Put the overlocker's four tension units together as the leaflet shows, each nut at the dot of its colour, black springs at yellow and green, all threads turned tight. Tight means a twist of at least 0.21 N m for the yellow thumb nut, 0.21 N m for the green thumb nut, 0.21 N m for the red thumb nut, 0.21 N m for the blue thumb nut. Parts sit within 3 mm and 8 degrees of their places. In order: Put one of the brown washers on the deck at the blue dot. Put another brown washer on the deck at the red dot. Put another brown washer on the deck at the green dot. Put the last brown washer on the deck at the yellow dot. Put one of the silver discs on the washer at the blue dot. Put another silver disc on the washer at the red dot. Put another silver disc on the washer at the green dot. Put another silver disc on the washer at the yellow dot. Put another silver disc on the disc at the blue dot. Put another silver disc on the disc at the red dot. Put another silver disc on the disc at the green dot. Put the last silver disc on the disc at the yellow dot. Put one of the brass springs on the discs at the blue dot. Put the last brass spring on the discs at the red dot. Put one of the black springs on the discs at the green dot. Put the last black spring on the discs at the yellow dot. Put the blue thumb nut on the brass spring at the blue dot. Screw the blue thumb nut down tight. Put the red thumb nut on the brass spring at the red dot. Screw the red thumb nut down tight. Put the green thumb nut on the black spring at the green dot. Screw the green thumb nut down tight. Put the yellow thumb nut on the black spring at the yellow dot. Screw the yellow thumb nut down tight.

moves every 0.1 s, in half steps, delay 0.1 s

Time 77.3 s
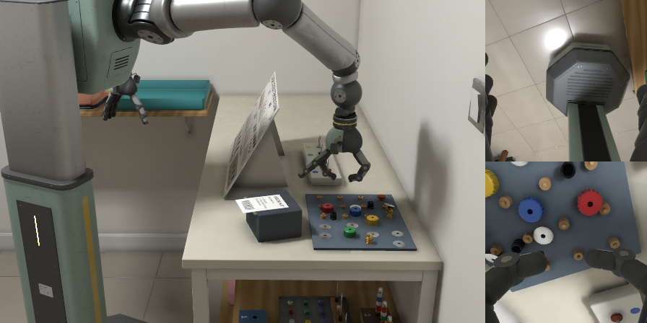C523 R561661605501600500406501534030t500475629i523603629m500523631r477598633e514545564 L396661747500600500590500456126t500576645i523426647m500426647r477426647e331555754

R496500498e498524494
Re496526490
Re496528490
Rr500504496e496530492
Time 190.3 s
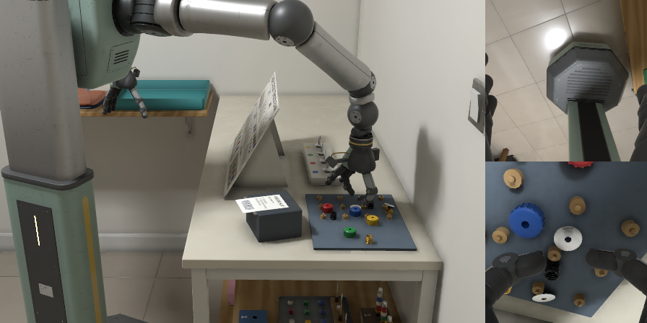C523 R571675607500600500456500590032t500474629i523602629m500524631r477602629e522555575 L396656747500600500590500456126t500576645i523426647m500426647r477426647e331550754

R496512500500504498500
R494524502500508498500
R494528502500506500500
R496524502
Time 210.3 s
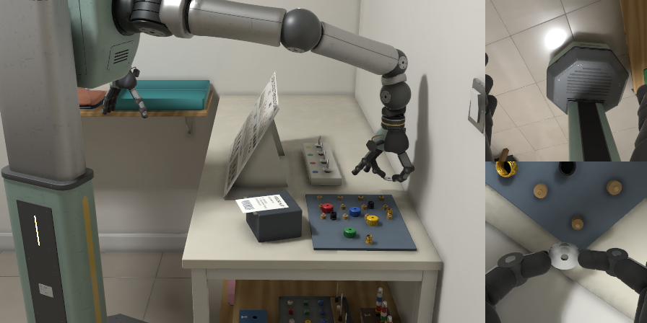C523 R593665619500600500428500570021t500478629i523590639m500517630r477583643e529562594 L396656747500600500590500456126t500576645i523426647m500426647r477426647e331550754

R492486604500490500500
R490488600500490500500
R488488601500488500500
R484488601500488500500
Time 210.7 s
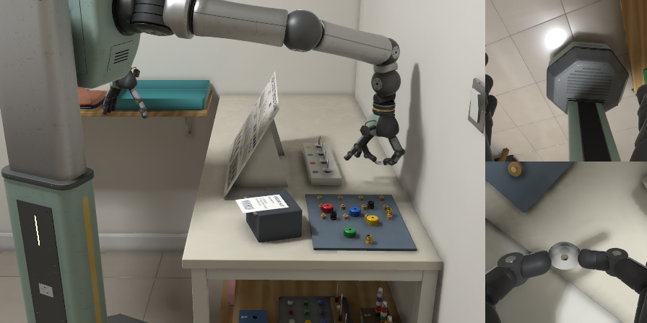C523 R592663639500600500424500565021t500478629i523590639m500517630r477583643e531565606 L396656747500600500590500456126t500576645i523426647m500426647r477426647e331550754

R476488601500488500500
R468488595500486500500
R460488592500486498500e500496550
R450488590500488500500
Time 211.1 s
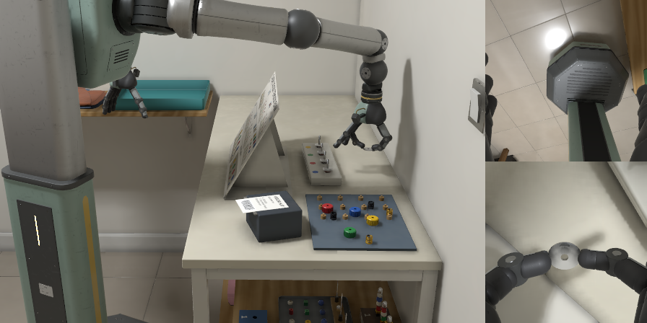C523 R587661664500600500417500556021t500478629i523590639m500517630r477583643e531566620 L396656747500600500590500456126t500576645i523426647m500426647r477426647e331550754

R444488586500488500500
R440488587500488500500e496490546
R440490587500490500500e492482550
R441490585500492500500e490482558
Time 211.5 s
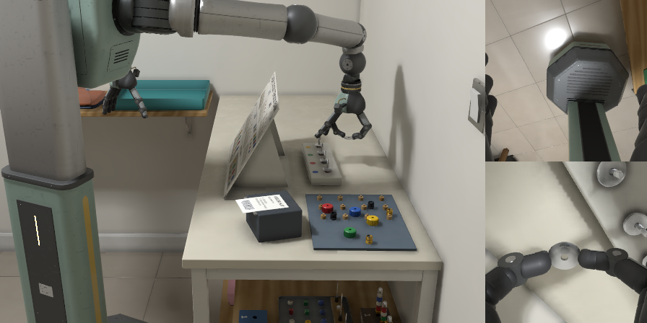C523 R575659683500600500413500548021t500478629i523590639m500517630r477583643e531564628 L396656747500600500590501456126t500576645i523426647m500426647r477426647e331550754

R442490586500492500500e485486563
R443492584502494500500e485494565
R443498580502496502500e481494569
R455516562500498500500
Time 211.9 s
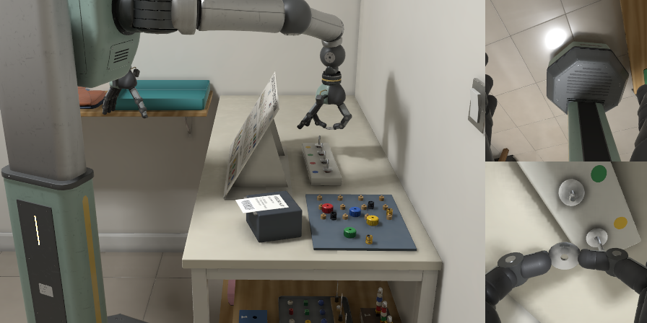C523 R563657702500600500410500544021t500478629i523590639m500517630r477583643e528561640 L396656747500600500590500456126t500576645i523426647m500426647r477426647e331550754

R470530541
R483536519
R494526504
hold
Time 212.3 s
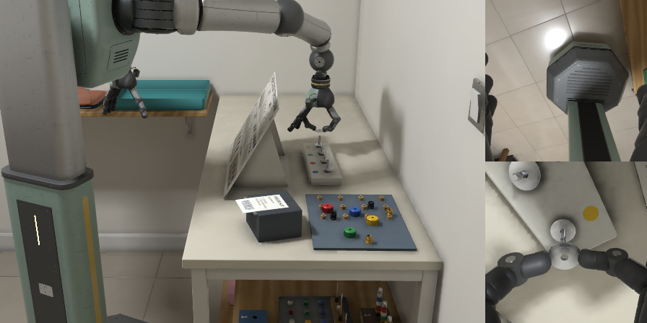C523 R558664710500600500410500544021t500478629i523590639m500517630r477583643e525563649 L396656747500600500590500456126t500576645i523426647m500426647r477426647e331550754

R498500496
hold
hold
R498502498
R498504498
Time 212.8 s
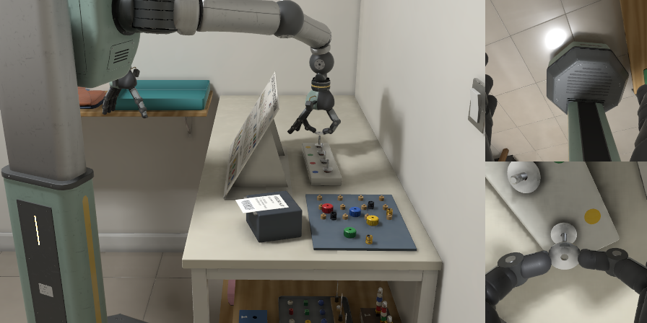C523 R558665710500600500410500544021t500478629i523590639m500517630r477583643e525564649 L396656747500600500590500456126t500576645i523426647m500426647r477426647e331550754

R498504498
R498504498
R496504496
R496504496
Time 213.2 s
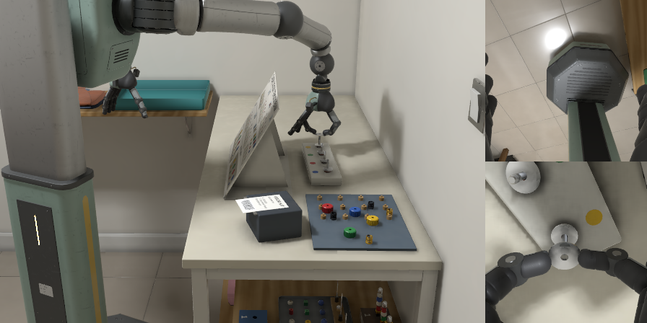C523 R558666710500600500410500544021t500478629i523590639m500517630r477583643e524565650 L396656747500600500590500456126t500576645i523426647m500426647r477426647e331550754

R496502498
R496504498
hold
R498498498
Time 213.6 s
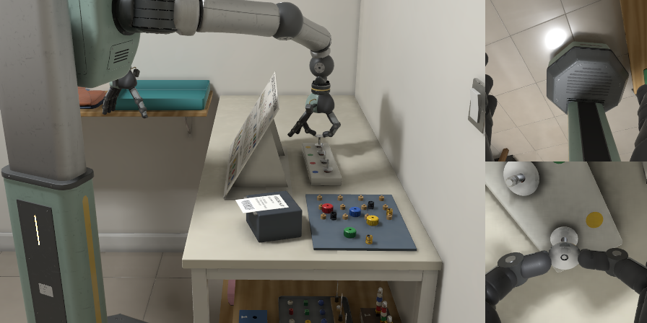C523 R558668709500600500410500544021t500478629i523590639m500517630r477583643e524566650 L396656747500600500590500456126t500576645i523426647m500426647r477426647e331550754

hold
hold
R496506498
R496516498
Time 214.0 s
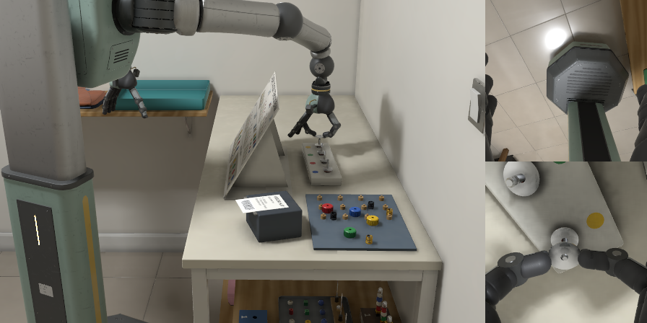C523 R558668710500600500410500544021t500478629i523590639m500517630r477583643e524566650 L396656747500600500590500456126t500576645i523426647m500426647r477426647e331550754

R498520498
R498518498
R496514498
R496508498t500503499m500496499
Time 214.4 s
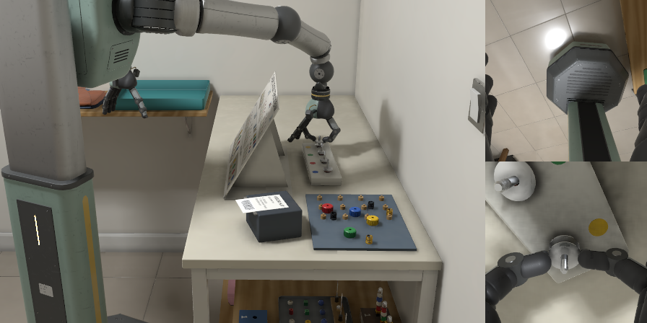C523 R558672709500600500410500544021t500478629i523590639m500517630r477583643e523568651 L396656747500600500590500456126t500576645i523426647m500426647r477426647e331550754

R498502498t500501500m500499500
Rt500499500m500501500
hold
Rt500498500m500501500
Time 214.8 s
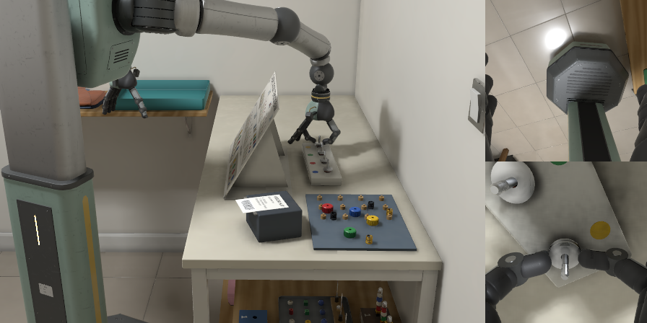C523 R558674709500600500410500544021t500478629i523590639m500518631r477583643e522569652 L396656747500600500590500456126t500576645i523426647m500426647r477426647e331550754

Rt500496500i500505496m500505500r500508495
Ri500508493m500505500r500513492
Rt500498500r500516490
Ri500507495r500512491
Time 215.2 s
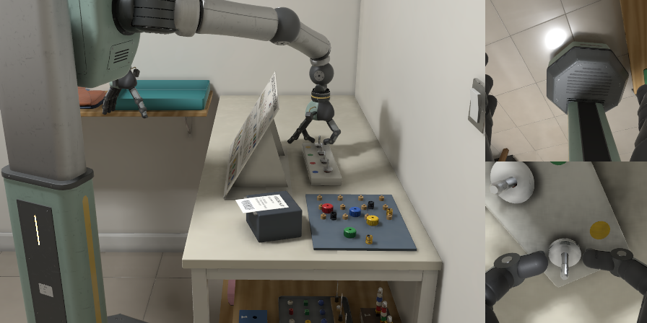C523 R558674710500600500410500544029t500475629i523592638m500522631r477591638e522569652 L396656747500600500590500456126t500576645i523426647m500426647r477426647e331550754

Rm500501500r500508494
hold
Ri500505495
Ri500505496r500501499
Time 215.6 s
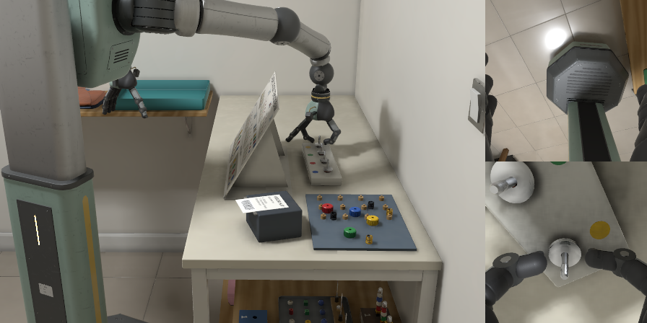C523 R558673710500600500410500544030t500475629i523598633m500523631r477602630e522569652 L396656747500600500590500456126t500576645i523426647m500426647r477426647e331550754

hold
hold
R496488498t500503500m500497500
R496474498t500502499i500499501m500496498r500501499
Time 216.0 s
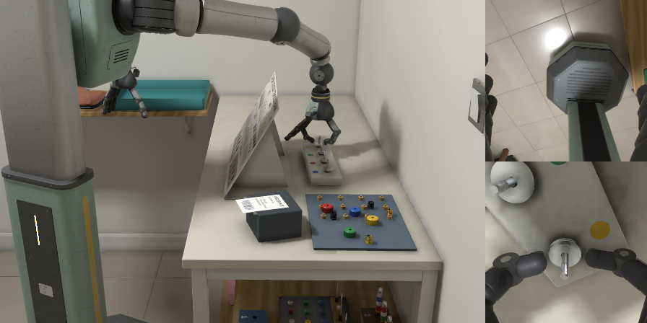C523 R558673709500600500410500544030t500475629i523603629m500523631r477601630e522569652 L396656747500600500590500456126t500576645i523426647m500426647r477426647e331550754

R498450498t500501500i500500499m500499500
R498432492i500499500m500499500
R499428466500498500500t500502499i500498502m500497499r500500499
R501436436500496500500t500502500i500501499m500499500r500502498
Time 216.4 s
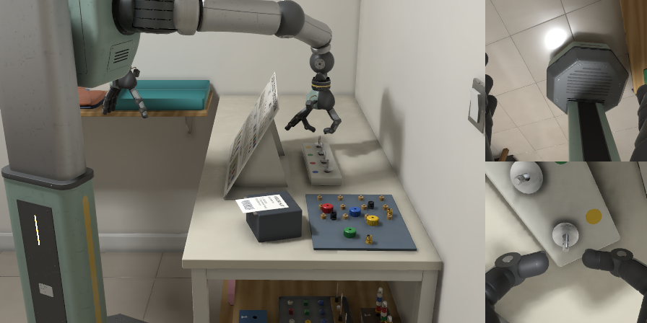C523 R558662709500600500410500543026t500476629i523601630m500521630r477600631e525564648 L396656747500600500590500456126t500576645i523426647m500426647r477426647e331550754

R504462412500494500500i500500501m500498499r500502498
R506486400500494502500i500500499m500501501r500504496
R506500394500492502500i500502498r500503498
R506504394500492500500i500502498
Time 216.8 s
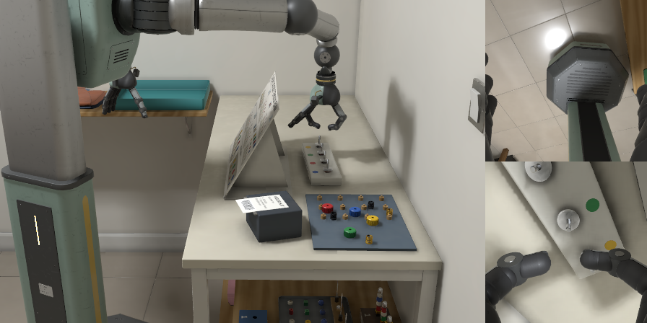C523 R560656689500600500408500539023t500478629i523601631m500519630r477599632e531559628 L396656747500600500590500456126t500576645i523426647m500426647r477426647e331550754

R506504392498492500500r500504496
R504502396500490500500r500502498
R506502396500490500500
R506504394500490500500
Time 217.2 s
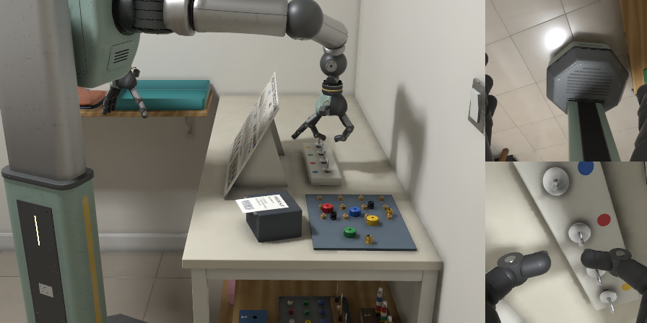C523 R561657666500600500405500533024t500478629i523603629m500520631r477602630e531558607 L396656747500600500590500456126t500576645i523426647m500426647r477426647e331550754

R506504394500490500500
R506504394500490500500
R506504394500490500500
R506504396500490500500
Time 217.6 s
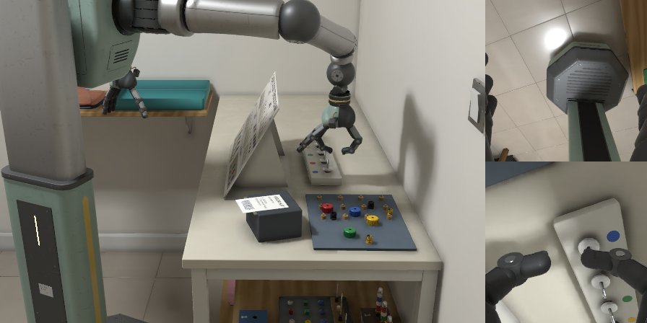C523 R563658644500600500403500526024t500478629i523603629m500520631r477602629e527556588 L396656747500600500590500456126t500576645i523426647m500426647r477426647e331550754

R506502394498490500500e471496437
R506502394500488500500e469498439
R506504394500488500500e470498443
R508504394500490500500e470496449
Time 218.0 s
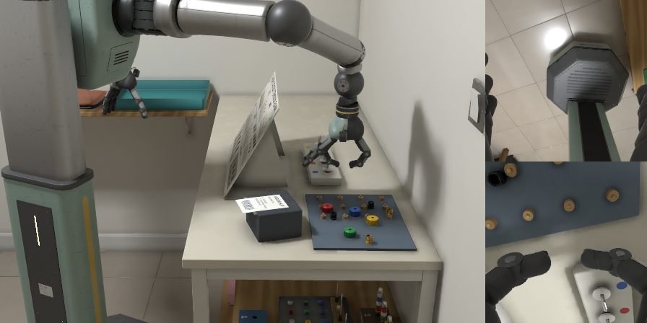C523 R565660621500600500401500517024t500478629i523603629m500520631r477602629e521555573 L396656747500600500590500456126t500576645i523426647m500426647r477426647e331551754

R506504396500492500500e470494455
R506502398500492500500e470494461
R506502396500490500500
R506504394500490498500
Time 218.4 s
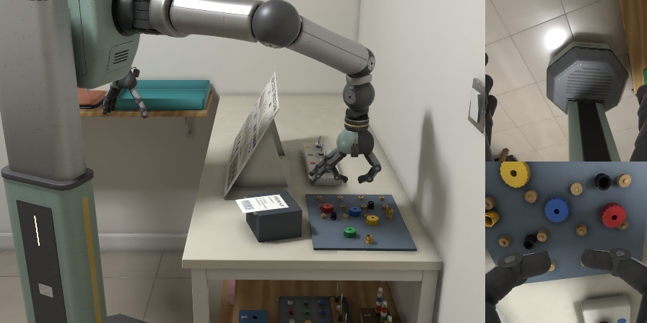C523 R567661601500600500401500511024t500478629i523603629m500520631r477602629e514553562 L396656747500600500590500456126t500576645i523426647m500426647r477426647e331550754

R506504392500492498500
R506504392500494500500e481494479
R506506396500494500500e485500485
R506512402500494500500
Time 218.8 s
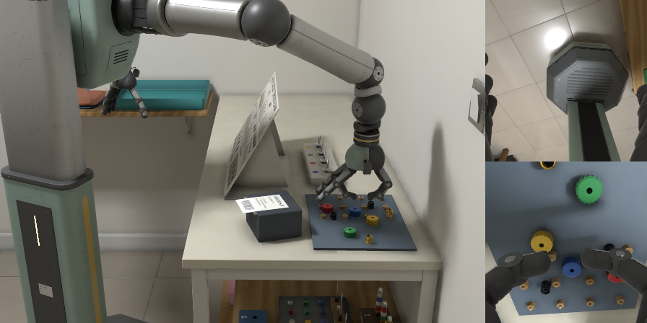C523 R569662575500600500400500504024t500478629i523603629m500520631r477602629e508551556 L396656747500600500590500456126t500576645i523426647m500426647r477426647e331550754

R505526422
R502536446
R501534476
R498524492
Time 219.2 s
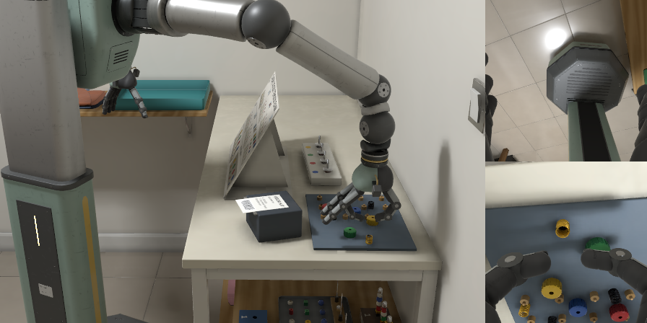C523 R570668560499600500400499502024t500478629i523603629m500520631r477602629e508552556 L396656747500600500590500456126t500576645i523426647m500426647r477426647e331550754

R498512500
hold
hold
hold
R496508500
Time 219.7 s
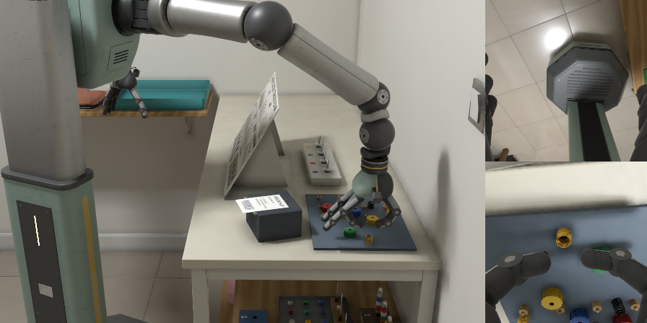C523 R571671560500600500400500502024t500478629i523603629m500520631r477602629e509554557 L396656747500600500590500456126t500576645i523426647m500426647r477426647e331550754

R496520502
R498526502
R498524500
R498516498
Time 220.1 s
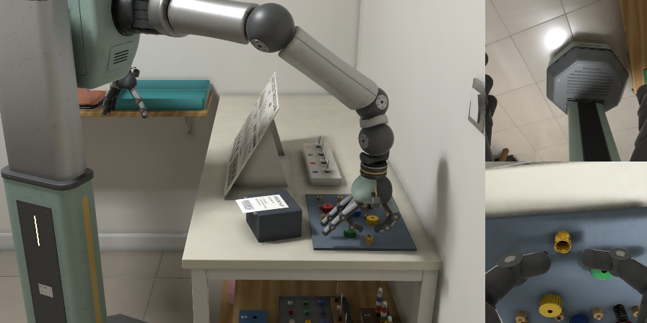C523 R570675560500600500400500502024t500478629i523603629m500520631r477602629e511555559 L396656747500600500590500456126t500576645i523426647m500426647r477426647e331550754

R498510498
hold
R496500498
hold
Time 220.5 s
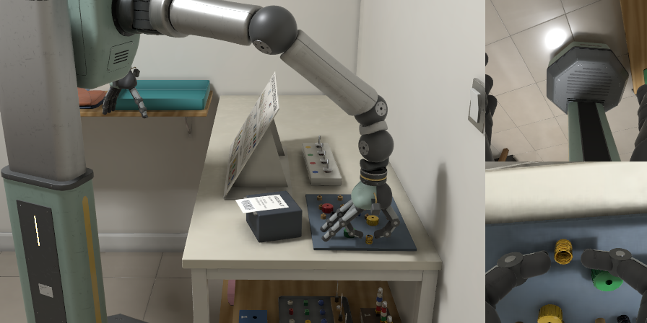C523 R571678560500600500400500502024t500478629i523603629m500520631r477602629e512556560 L396656747500600500590500456126t500576645i523426647m500426647r477426647e331550754

Rt500503500m500497500
R498498500t500505500m500495500
Rm500495500
Rt500504500m500495500
Rt500503500m500495500
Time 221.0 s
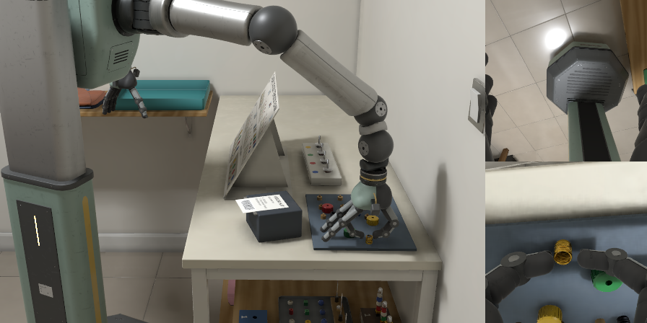C523 R571678560500600500400500502017t500482629i523603629m500516631r477602629e512556560 L396656747500600500590500456126t500576645i523426647m500426647r477426647e331550754

Rt500503500m500495500
Rt500503500m500495500
Rt500500499i500499501m500498499
Ri500495504m500497498r500495504
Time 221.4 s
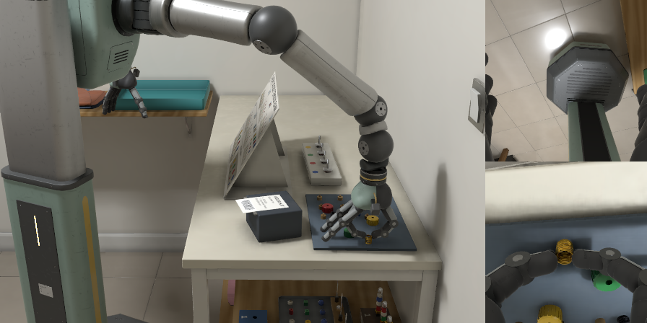C523 R571678560500600500400500502010t500484630i523603629m500512631r477602629e512556560 L396656747500600500590500456126t500576645i523426647m500426647r477426647e331550754

Ri500494505r500494505
R498494500t500503499i500494505m500496498r500494505
R498486500i500494504m500497499r500494504
R496478498i500494504r500494504
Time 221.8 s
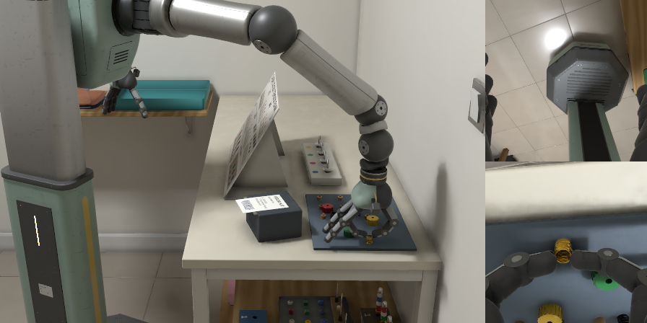C523 R571678560500600500400500502009t500483629i523597634m500511630r477597634e512556560 L396656747500600500590500456126t500576645i523426647m500426647r477426647e331550754

R498474498i500495503
R498472498e492496490
R498468500e492494488
R498472500e494496490
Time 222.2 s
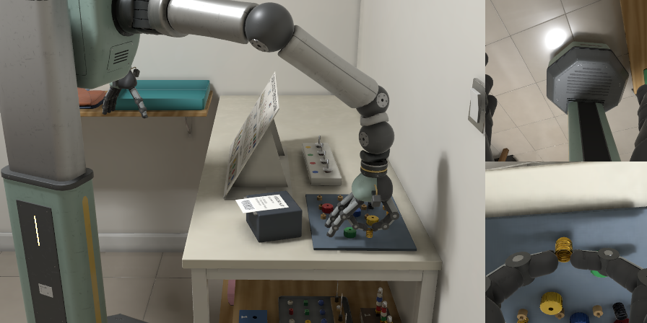C523 R571673560500600500400500502009t500484629i523592637m500511631r477592637e510554558 L396656747500600500590500456126t500576645i523426647m500426647r477426647e331550754

Re500498498
hold
hold
hold
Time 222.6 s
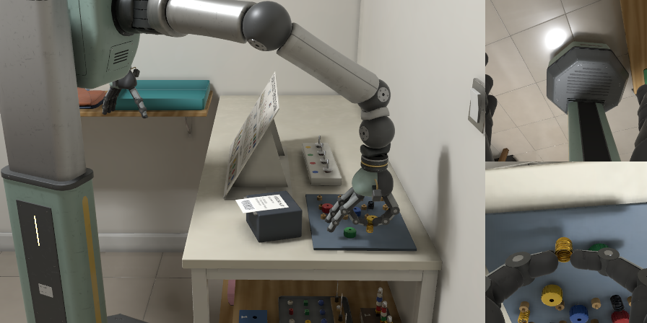C523 R570670560500600500400500502009t500484629i523591637m500511631r477592637e509554556 L396656747500600500590500456126t500576645i523426647m500426647r477426647e331550754

R498486500
R496474504
R493470528
R490474560
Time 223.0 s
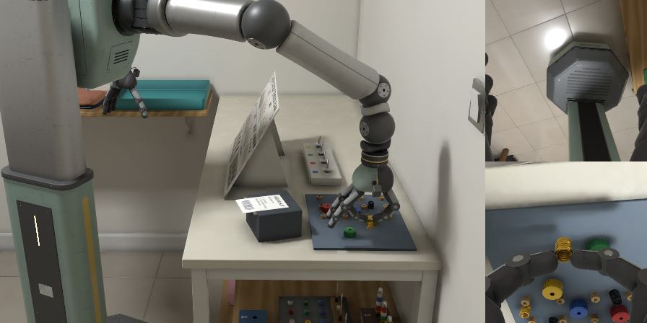C523 R570667561500600500400500502009t500484629i523591637m500511631r477592637e508552556 L396656747500600500590500456126t500576645i523426647m500426647r477426647e331550754

R488478585
R484482601500498500500
R484486607e515508517
R484488605e519514521
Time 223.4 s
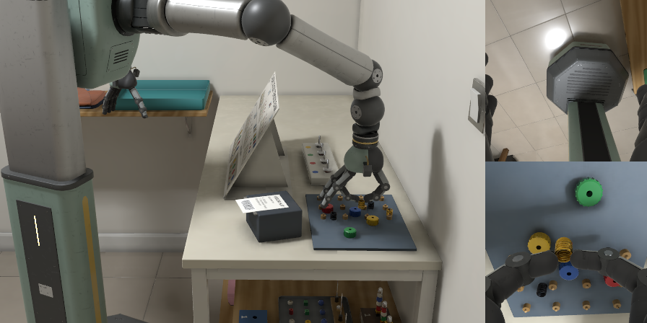C523 R568663577500600500400500502009t500484629i523591637m500511631r477592637e508551556 L396656747500600500590500456126t500576645i523426647m500426647r477426647e331550754

R484488607e525512527
R482488605
R483486609500498500500
R484486607
